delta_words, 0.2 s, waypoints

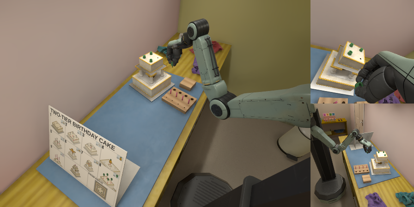R 101 488 743, -1 100 3, -43 -4 90, 7, tips 20 42 149, 31 69 150, 9 67 150, -14 51 68. Base. Camera 790, 0 75 66, 100 1 0

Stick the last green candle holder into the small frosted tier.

R left 54 up 19 away 79 tipaway 1 close 7t501512496i499494498m499494497r500500500 B500500500
